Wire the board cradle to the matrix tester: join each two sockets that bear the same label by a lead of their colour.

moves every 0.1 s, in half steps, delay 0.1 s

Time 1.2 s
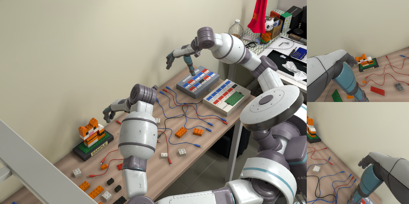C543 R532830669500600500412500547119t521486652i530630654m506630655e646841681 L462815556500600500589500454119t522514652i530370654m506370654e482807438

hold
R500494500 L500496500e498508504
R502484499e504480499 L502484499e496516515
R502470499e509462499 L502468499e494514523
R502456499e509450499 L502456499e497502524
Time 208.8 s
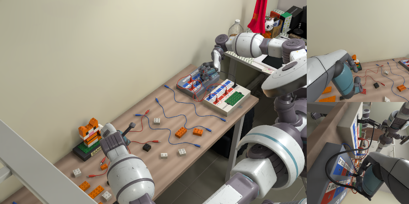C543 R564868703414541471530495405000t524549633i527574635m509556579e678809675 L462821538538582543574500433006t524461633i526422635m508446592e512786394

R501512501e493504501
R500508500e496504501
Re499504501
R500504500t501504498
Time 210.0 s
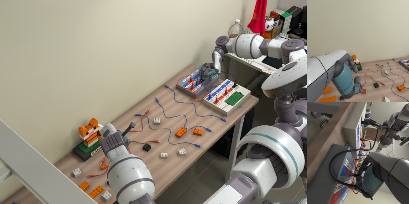C543 R564870703413540470530495405000t524549633i527574635m509556579e678809675 L462820537538582543574500433006t524461633i526422635m508446592e512786394

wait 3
R500504500
R500506500
hold
R500506500
hold
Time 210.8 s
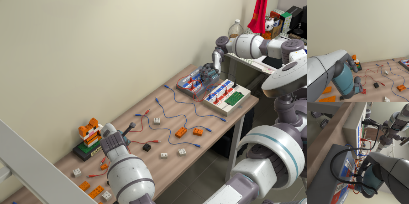C543 R564871703413540470530495405000t524549633i527575635m509556579e677809675 L462820537538582543574500433006t524461633i526422635m508446592e512786394

hold
hold
hold
hold
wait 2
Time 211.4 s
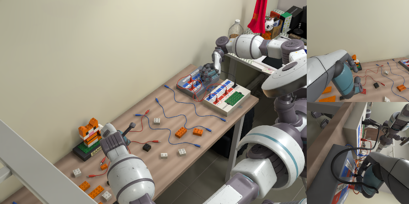C543 R564871703413540470530495405000t524549633i527575635m509556579e677810675 L462820537538582543574500433006t524461633i526422635m508446592e512786394

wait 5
R499504501
R499506501
R500508500
hold
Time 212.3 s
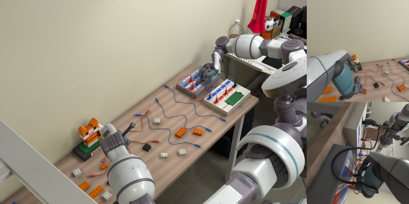C543 R564871703413540470530495405000t524549633i527575635m509556579e677810675 L462820537538582543574500433006t524461633i526422635m508446592e512786394

hold
hold
hold
hold
hold
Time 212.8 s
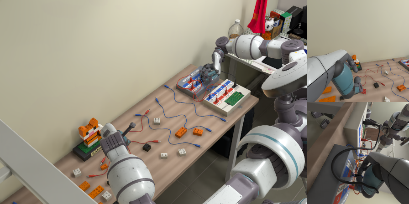C543 R564872703413540470530495405000t524549633i527575635m509556579e677810675 L462820537538582543574500433006t524461633i526422635m508446592e512786394

hold
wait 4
R499500501
R499498501
R499496499
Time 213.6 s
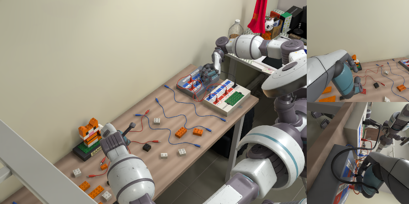C543 R564871703413540470530495405000t524549633i527575635m509556579e677810675 L462821538538582543574500433006t524461633i526422635m508446592e512786394

R499496499t501505497i501494497
R499500499t501503499i501497499
R499506499
R499508499
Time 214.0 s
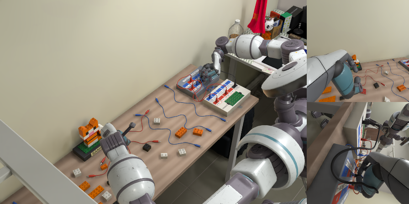C543 R564871703413540470530495405000t524549633i527575635m509556579e677810675 L462820537538582543574500433006t524461633i526422635m508446592e512786394

R500508500t500504498i500496498
Rt501505498i501495498
Rt501506497i501494497
Rt501507497i501493497
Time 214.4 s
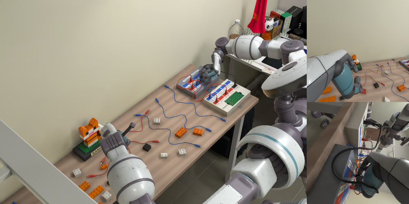C543 R564872703413540470530495405000t524549633i527575635m509556579e677810675 L462820538538582543574500433006t524461633i526422635m508446592e512786394

Rt502508496i501492496
hold
Rt501506497i501494497
Rt501505498i501495498
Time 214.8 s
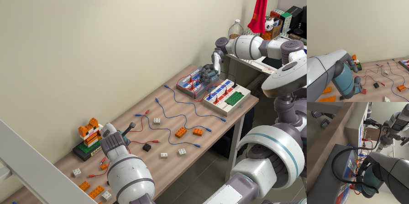C543 R564872702413540470530495405000t524549633i527575635m509556579e677810675 L462821538538582543574500433006t524461633i526422635m508446592e512786394

Rt501503498i501496498
hold
hold
hold
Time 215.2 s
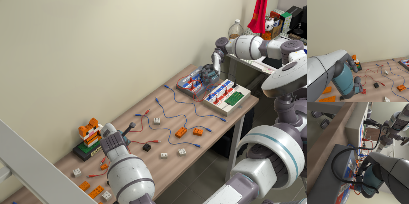C543 R564872703413540470530495405000t524549633i527575635m509556579e677810675 L462820538538582543574500433006t524461633i526422635m508446592e512786394

hold
hold
R500502500
R500504500
R500504500
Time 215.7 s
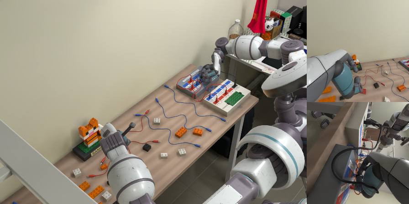C543 R564873702413540470530495405000t524549633i527575635m509556579e677810675 L462820538538582543574500433006t524461633i526422635m508446592e512786394

R500504500
hold
hold
hold
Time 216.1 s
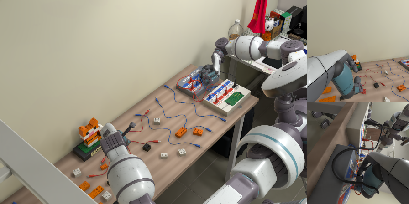C543 R564873702413540470530495405000t524549633i527575635m509556579e677811675 L462820538538582543574500433006t524461633i526422635m508446592e512786394

hold
hold
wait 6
R500502500
R500504500
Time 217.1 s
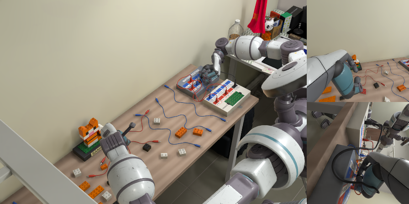C543 R564873702413540470530495405000t524549633i527575635m509556579e677811675 L462821538538582543574500433006t524461633i526422635m508446592e512786394

hold
R499504501
hold
R500502500
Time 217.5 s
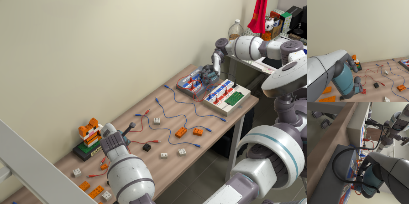C543 R564874703413540470530495405000t524549633i527575635m509556579e676811675 L462820538538582543574500433006t524461633i526422635m508446592e512786394

hold
hold
hold
hold
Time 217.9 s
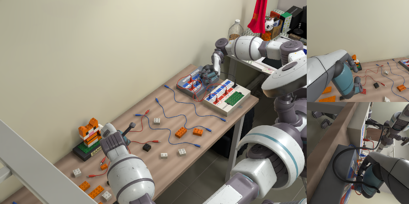C543 R564874703413540470530495405000t524549633i527575635m509556579e677811675 L462821538538582543574500433006t524461633i526422635m508446592e512786394

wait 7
R499498499
R500494497
R500498497
R499504496
R499508496
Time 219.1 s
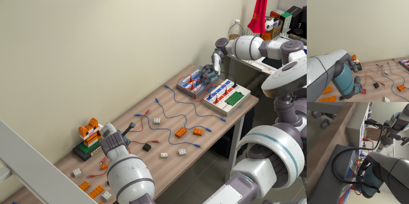C543 R564874702413540470530495405000t524549633i527575635m509556579e677811675 L462820538538582543574500433006t524461633i526422635m508446592e512786394

R499508499
R500508500t501505498
Ri501495498
Rt501506497i501494497
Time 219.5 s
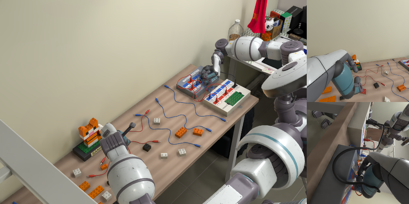C543 R564875702413540470530495405000t524549633i527575635m509556579e677811675 L462820537538582543574500433006t524461633i526422635m508446592e512786394

Rt501507497i501493497
Rt501508496i501492496
Rt502509496
Rt501507497i501493497
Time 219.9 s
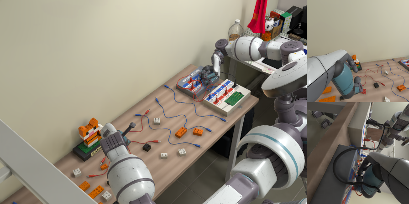C543 R564875702413540470530495405000t523549633i527575635m509556579e677811675 L462821538538582543574500433006t524461633i526422635m508446592e512786394

Rt501505498i501495498m500500499
Rt501503498i501496498
hold
hold
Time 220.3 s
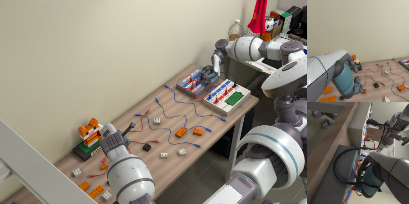C543 R564875702413540470530495405000t524549633i527575635m509556578e677812675 L462821538538582543574500433006t524461633i526422635m508446592e512786394

Rm500500501
hold
hold
hold
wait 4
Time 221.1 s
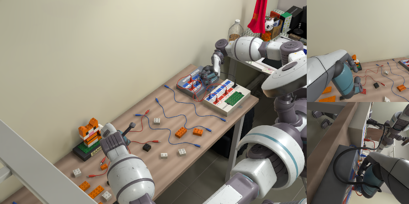C543 R564875702413540470530495405000t524549633i527575635m509556579e677812675 L462821538538582543574500433006t524461633i526422635m508446592e512786394

hold
hold
hold
hold
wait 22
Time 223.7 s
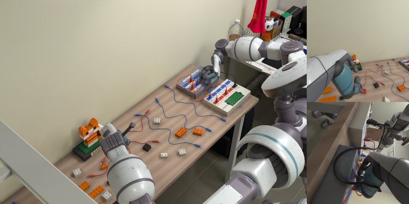C543 R564875702413540470530495405000t524549633i527575635m509556579e677812675 L462821538538582543574500433006t524461633i526422635m508446592e512786394

hold
hold
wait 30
R500496500
R500494500
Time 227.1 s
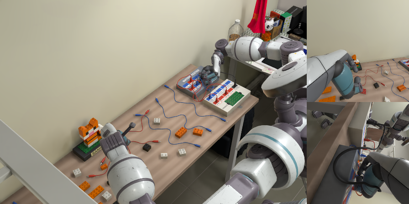C543 R564875702413540470530495405000t524549633i527575635m509556579e677811675 L462821538538582543574500433006t524461633i526422635m508446592e512786394

R501488501
R503484500
R503476500497502497500
R503472497495506497500
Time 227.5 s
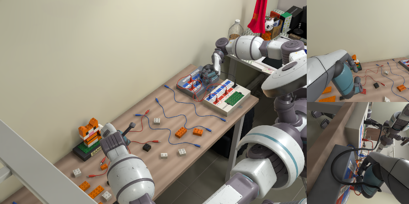C543 R564872702413541471530494405000t524549633i527575635m509556579e679810675 L462821538538582543574500433006t524461633i526422635m508446592e512786394

R506468495489512497500
R510468493483518493500
R512466492481522490500t501504498
R512466489478524490500t501505498i501495498
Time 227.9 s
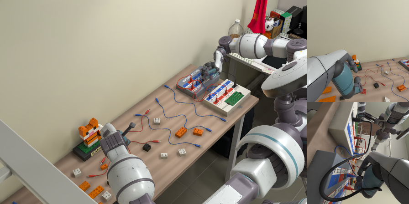C543 R565865701412542477517483403000t524549633i527575635m509556579e687807674 L462821538538582543574500433006t524461633i526422635m508446592e512786394

R511466488478526490500t501506497i501494497
R511468488478524490500t501507497i501493497e556480490
R511466488478524490500t501508496i501492496e553478490
R511466485478526490500t501509496e556480487
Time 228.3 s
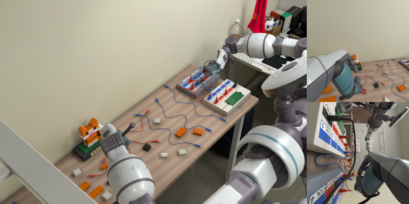C543 R568858699412546486497467406000t524549633i527574635m509556579e698804673 L462821538538582543574500433006t524461633i526422635m508446592e512786394

R509466484476526492500
R508468482476526492500
R507472481478526490500
R504472478478526490500
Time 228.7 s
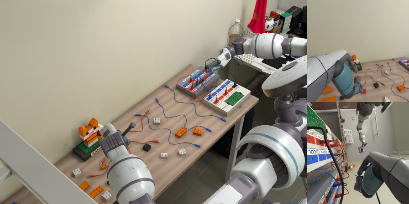C543 R569852695414551495477453415000t524549633i527574635m509556579e710800669 L462821538538582543574500433006t524461633i526422635m508446592e512786394

R499478474478526490500
R493484471479524492500
R490492468479524492500
R488496468478526490500
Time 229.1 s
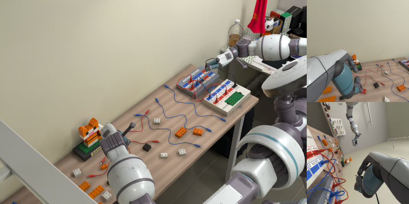C543 R568848690418557502458443429000t524549633i527574635m509556579e718798666 L462821537538582543574500433006t524461633i526422635m508446592e512786394

R485498465478526490500
R483500467478526490500
R483502467478526490500
R483502467478526490500
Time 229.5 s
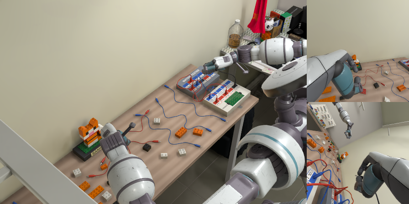C543 R565849683424564507442436449000t524549633i527574635m509556579e722797664 L462821538538582543574500433006t524461633i526422635m508446592e512786394

R483502467478526490500
R485500468481524490500
R485500468481524490500
R482502468478526490500
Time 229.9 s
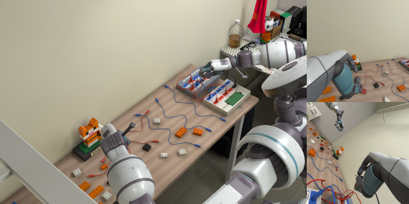C543 R562849676430571510430435471000t524549633i527574635m509556579e724797663 L462820538538582543574500433006t524461633i526422635m508446592e512786394

R482504468478526490500
R483502467478526490500
R485504468479526489500
R485506468479526489500
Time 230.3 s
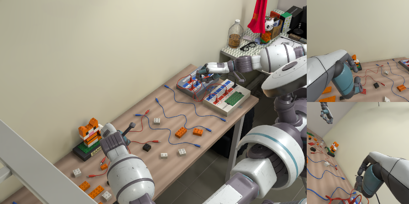C543 R558851669438578510421438497000t524549633i527574635m509556579e723801663 L462821538538582543574500433006t524461633i526422635m508446592e512786394

R486508472478526490500
R487510474478526490500
R487512474481526490500e480534505
R486514472481526490500e474534507
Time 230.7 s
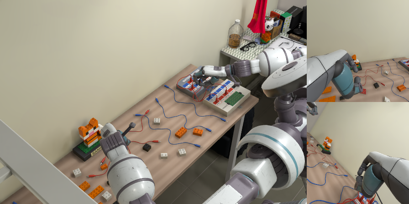C543 R556853664446584508419446521000t524549633i527574635m509556579e719807664 L462821538538582543574500433006t524461633i526422635m508446592e512786394

R487520474478526490500
R489520475478526490500
R489524475478526487500
R490524477478526487500
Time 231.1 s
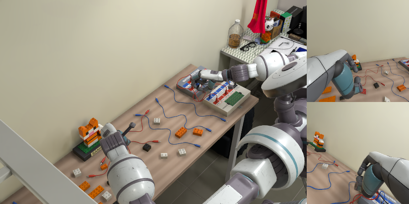C543 R554858658454589503421457545000t524549633i527574635m509556579e713813666 L462820538538582543574500433006t524461633i526422635m508446592e512786394

R490524480479526489500
R493524480479526489500
R493524480479526489500
R491526481479526489500
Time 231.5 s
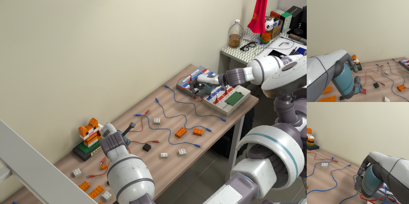C543 R552863653461592497429472565000t524549633i527574635m509556579e704819668 L462821538538582543574500433006t524461633i526422635m508446592e512786394

R491528481479526489500
R492530483479526489500e457520506
R492530483479524489500
R492530483479524489500t501508496
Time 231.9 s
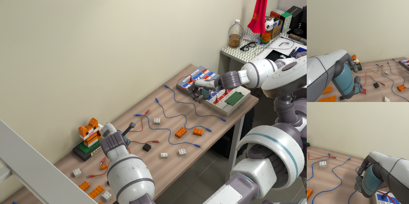C543 R551869649466594489441488580000t524549633i527574635m509556579e696824669 L462820538538582543574500433006t524461633i526422635m508446592e512786394

R488532484484520491500t501509495
R484534485489514494500t501508496m500500499
R478536485493508495500t501507496i501493497
R475540485t501504498i501496498
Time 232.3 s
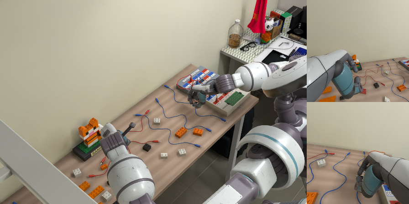C543 R548877646470594483450499587000t524549633i527574635m509556578e688830668 L462821538538582543574500433006t524461633i526422635m508446592e512786394

R475540485
R475538485
R481532490m500500501e480516496
R488526492
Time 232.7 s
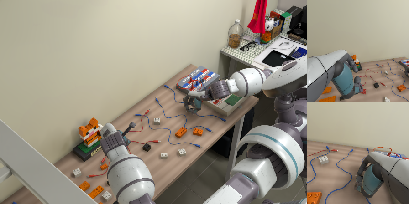C543 R543885643470594483450500587000t524549633i527575635m509556578e682836667 L462821538538582543574500433006t524461633i526422635m508446592e512786394

R493518495
R496514496
R497510497
hold
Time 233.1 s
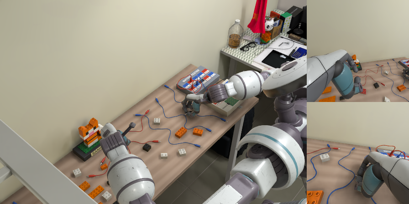C543 R542888642470594483451500587000t524549633i527575635m509556579e681837666 L462821538538582543574500433006t524461633i526422635m508446592e512786394

R500502500
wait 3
Rt500502499i500498499
Rt500501500i500499500
Rt500499500i500501500
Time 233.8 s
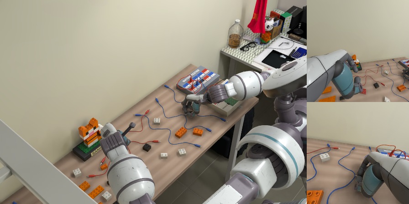C543 R541888642470594483450500587000t524549633i527575635m509556579e681837666 L462821538538582543574500433006t524461633i526422635m508446592e512786394

hold
Rt500498500i500501500
Rt500498500i500502500
Rt500495500i499505500
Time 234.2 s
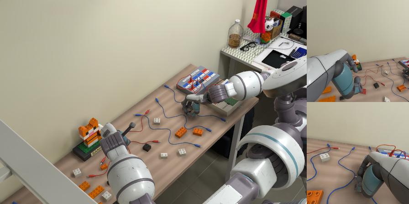C543 R542888642470594483450500587000t524547633i527576636m509556579e681837666 L462821538538582543574500433006t524461633i526422635m508446592e512786394

Rt500492500m500499506
Rt500493500i499502500m500498509
Rt500495500i500499500m500498509
Ri500498500m500500507
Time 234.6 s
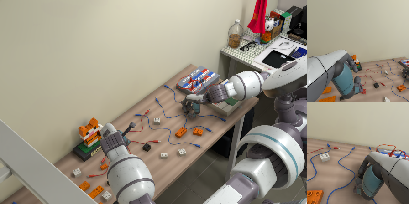C543 R541888642470594483451500587007t524540633i526580636m509554586e681837666 L462821538538582543574500433006t524461633i526422635m508446592e512786394

Rm500501505
hold
hold
hold
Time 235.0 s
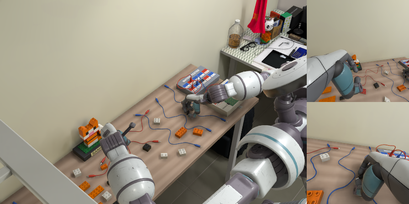C543 R541888642470594483451500587008t524538633i526578636m509554592e681837666 L462821538538582543574500433006t524461633i526422635m508446592e512786394

hold
R500498500
R500494500
R500486500499500501500
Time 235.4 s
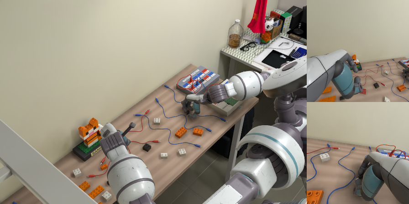C543 R541888642470594483450500587008t524538633i526578636m509554592e681837666 L462821538538582543574500433006t524461633i526422635m508446592e512786394

R503482500498500504500
R508482500494500511500
R520486501488500519500
R525490501485500525500
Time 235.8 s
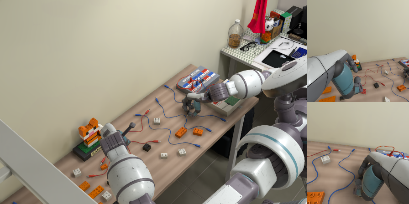C543 R542884642465592480451500587008t524538633i526578636m509554592e687836666 L461821537538582543574500433006t524461633i526422635m508446592e512786394

R528494499484500527500e576488488
R524496500486500526500e564488488
R518496500488500519500
R510498499492500512500
